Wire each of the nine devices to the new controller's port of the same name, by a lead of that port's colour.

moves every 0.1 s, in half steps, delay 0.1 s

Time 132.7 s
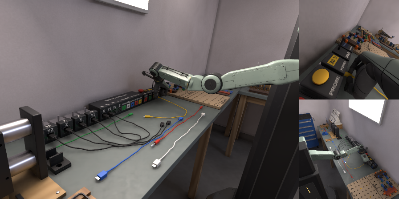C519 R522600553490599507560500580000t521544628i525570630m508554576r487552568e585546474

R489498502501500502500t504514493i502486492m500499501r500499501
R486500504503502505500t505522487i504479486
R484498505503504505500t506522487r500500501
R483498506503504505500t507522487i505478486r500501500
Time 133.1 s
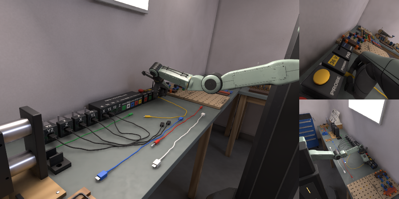C519 R522600553488599509561500579000t521545627i524570630m508554576r487551568e585546474

R480498505504504507500m500501499
R483498506503502505500i505478487
R483498506502500503500t505522487
hold
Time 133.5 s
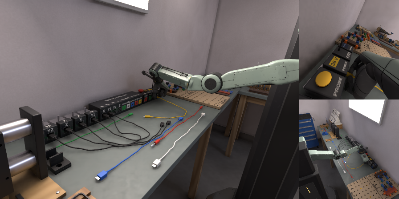C519 R520600553485598511564501577000t521545627i524570629m508554576r487552568e584545474

hold
hold
R492498502498496497500
R497498499496494493500
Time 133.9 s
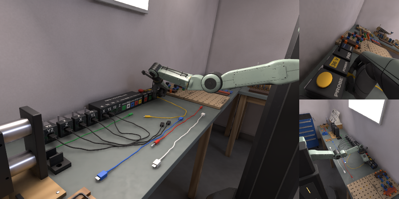C519 R520600554485598512564501576000t519546627i524570629m508554576r487552568e584545474

R501498497495494491500
R504498495495494491500
hold
hold
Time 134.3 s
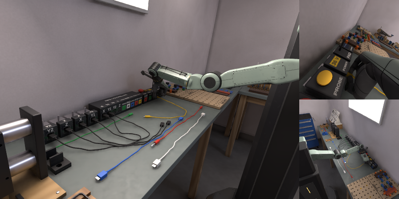C519 R521600553489599509562500579000t521545627i524570630m508554576r487552568e583544474

R503500498
hold
Rt503517491i504482490
Rt501506497i501493497
R502498496t500499500i500499500
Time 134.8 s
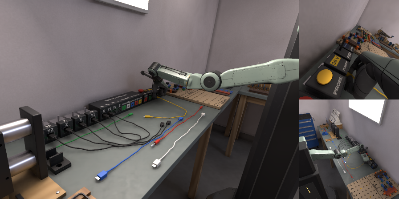C519 R521600553490599508561500579000t521545627i524570630m508554576r487552568e583543475

Ri500501500
R502494496t500500499
R509474492t500500499i500500499
R513456483500498500500t500497500i500502499
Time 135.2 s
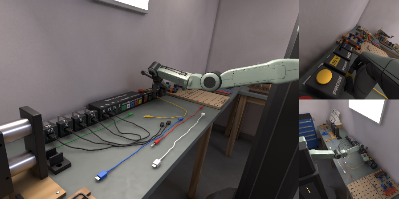C519 R521599553490599508561500579001t521543628i524572631m508554576r487552568e583544474

R510466466500492500500t500495501i499504500m500499504r500499503
R506486452500488500500t501495501m500498508r500499506
R506496445501486502500t501496501m500498509r500499506
R504498434499482503500i500501500m500499508r500499506
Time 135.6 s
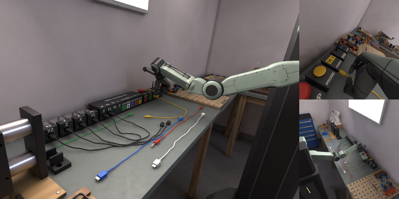C519 R523592546489599508557500582006t521539628i524575630m508553580r487551571e587554470

R502500419498476501500m500500505r500498505
R497500406501472502500r500498504
R491502400501470502500m500501502r500499503
R485502399499470503500
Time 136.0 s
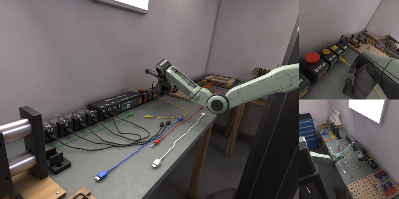C519 R523592528486599506542500591008t522537628i524576630m508552588r487549578e593569459

R483502398499468503500m500500501
R481502399499468503500
R482506401499468503500
R484514404499468503500
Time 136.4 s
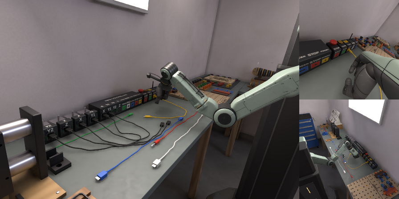C519 R519592506482598503519500598008t522537628i524576630m508552589r487549580e598579447

R486520408499472503500
R490522417499476503500
R493520434499480503500
R495516454499486503500
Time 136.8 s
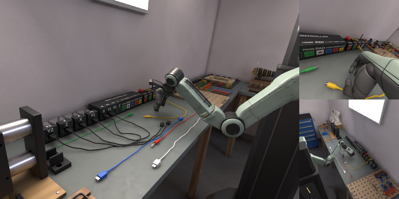C519 R516596485480598500497500600008t522537628i524576630m508552589r487549580e603586438

R499508479
R500500496500498500500
hold
hold
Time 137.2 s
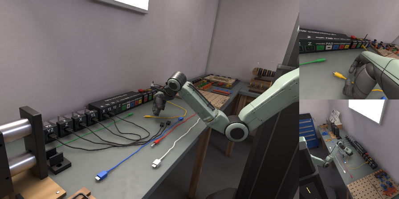C519 R515598479479598499490499600008t522537628i524576630m508552589r487549580e606588435

R483510499500496500500t500502500i500497500
R468520498500492500500t500504500i500495500
R466524497500492500500
R473524498500494500500
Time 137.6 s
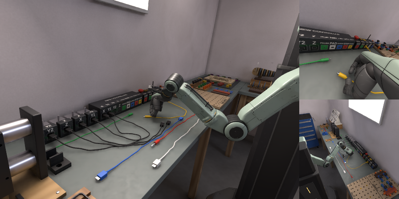C519 R511601479480598498487500599004t522539628i524573631m508552589r487549580e605587435

R486526499t500501500i500499500
R497526499
R502516499t500499499i500498499
Rt500504498i501493497m500500497r500500497
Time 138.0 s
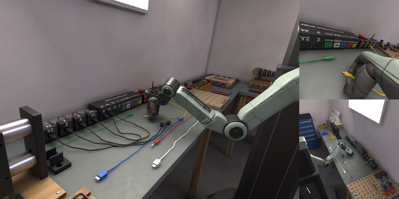C519 R508606479480598497485500599002t522541628i524571630m508552589r487549580e604587435

Rt501508496i502489495m500500496r500500496
R500504500t501510496i502489495m500500496
Rt501509497i502491497m500500496r500500497
Rm500500496r500500497
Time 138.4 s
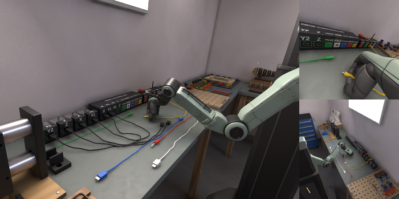C519 R508606479480598497485500599000t522541627i525568629m508552585r487549576e605587435

Rm500500496r500500497
Rm500500496r500501497
Rm500500496r500501497
hold
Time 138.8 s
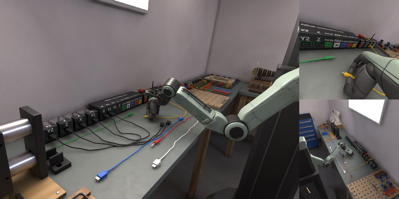C519 R508606479480598497485500599000t522541627i526568630m508552579r487549572e605587435

Rm500501497r500501497
R500500500
R500482500
R499460503r500501499
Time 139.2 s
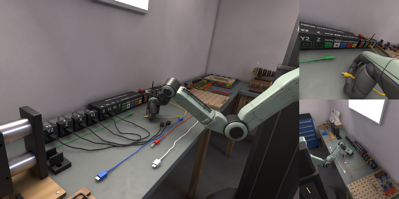C519 R508605479480598497485500599000t522541628i526568630m508553576r487550569e605587435

R501450513500508500500t501505498i500495497m500501500
R503458528500518500500t501503499i499497498r500501499
R501476548500530500500
R501494563500542500500
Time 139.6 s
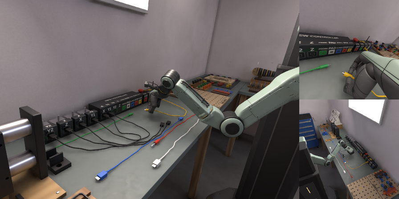C519 R508596483479598499494500600001t522541628i524568630m508554576r487552567e600584437

R501500572500546500500
R503500571500546500500t501505498i501495498
R503498571500546500500t501506497i501494497
R502500569500544500500t501507497i501493497
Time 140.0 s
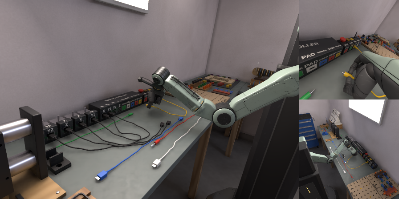C519 R509596499480598506529500596001t522541628i524568630m508554576r487552567e592576443

R495502561502540499500t501508497i501493496
R492504552502534499500t502509496i502492495
R483508538500520500500
R477512531t502510496i502491496
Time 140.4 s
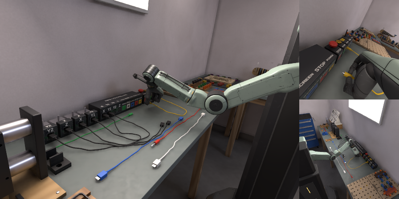C519 R507597512483598511555500584001t523541628i525568630m508554576r487552567e584563450

R472514524
R474512518
R482506509
hold
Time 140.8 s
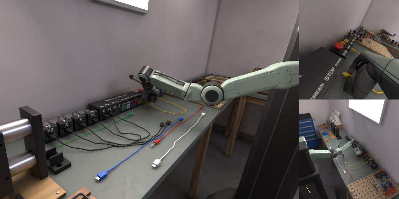C519 R502600517483598511556500583000t523542628i525568631m508554576r487552567e579554454

Rt501508497i501492496
R502500499t501505498i500494497
Rt501504499i500495498
R497500499501504502500
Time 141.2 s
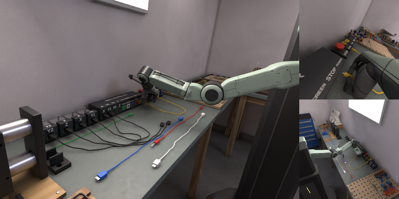C519 R502600517483598511555500583001t523541628i525568631m508554576r487552567e578553454

R495500499501510502500
R493498497501508502500
hold
hold
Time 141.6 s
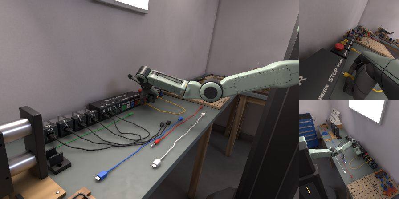C519 R500600517482598513559500580001t523541629i524568631m508554576r487552567e577550454

hold
R500500500500496500500
R498498501500492500500
R495498503500494500500
R491498505
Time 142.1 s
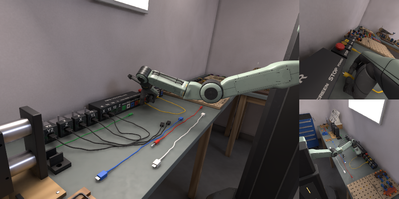C519 R500600517482598512557500582001t523541629i524568631m508554576r487552567e577552454

R490498506
R491500505
hold
R497498502t502506498i501494497
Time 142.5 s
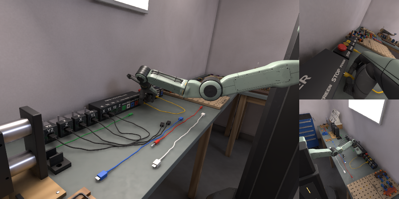C519 R499600518482598512556500583001t522541629i524568631m508554576r487552567e576549454

Rt502507497i501493496
Rt502508496i502492495
R497500502t502511495i502489494r500500501
R492500502501502502500t504519490i504482489m500499501
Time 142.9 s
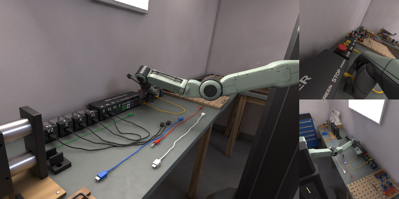C519 R499600518482598512556500583001t522541628i524568631m508554576r487552567e576549454

R489500505503504505500t504524486i505477485
R485498507503504505500
R485500507503504505500t505524487m500500499
R485500507503504505500m500501499r500500499
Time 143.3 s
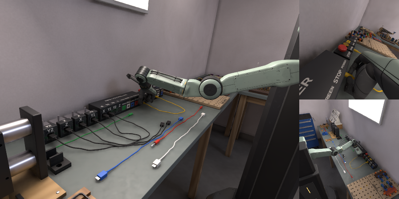C519 R497600519480597514558500581000t521543628i525568630m508553577r487552568e575547455

R484500508504504507500
hold
hold
hold
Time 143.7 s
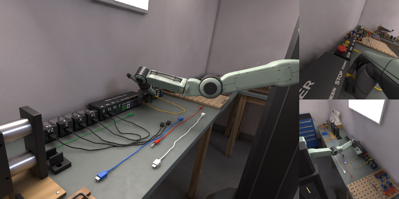C519 R497600519477596517561500579000t519543628i524568630m508554576r487552567e575546454

R492500502498496497500
R497500499496494493500
R502500499495494491500
R505500497495496491500
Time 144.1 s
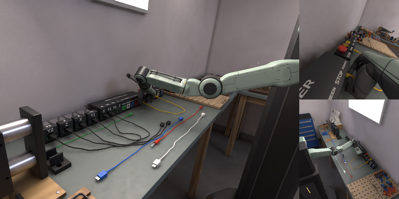C519 R497600519479597515560500580000t520543628i525568630m508554576r487552567e575546454

R505500497497498495500t505523486i505476484
Rt503521488i504478486
Rt504524486i505476484
hold
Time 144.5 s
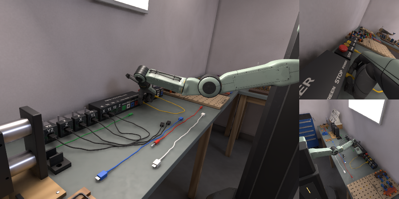C519 R497600519482598513558500582000t522543628i525568631m508554576r487552567e574545455

Rt502518490i503482489
R503500498t501506497i501493497
R503498498t500499500i501500500
R502498496
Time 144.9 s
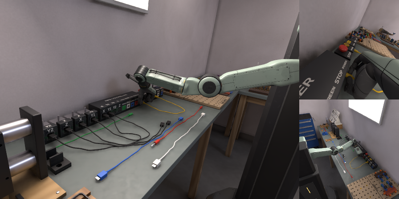C519 R497600519482598513558500582000t521543628i525568631m508554576r487552567e574545455

R502494496t500500499i500501499
R509474492t500500499
R514456484500496500500t500497499i499503499
R515466470502484496500t500493500i499508500m500499504r500499503
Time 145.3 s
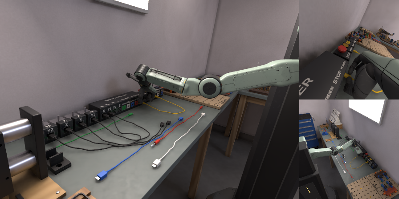C519 R498597518482598513558500582001t522541628i525569631m508554576r487552567e575547454

R513486457505470490500t501492501i499509500m500498508r500499506
R512496451509464488500t501496501i499506500m500498509r500499506
R510498440510454485500m500500507r500499507
R507500428512444481500m500500505r500499506
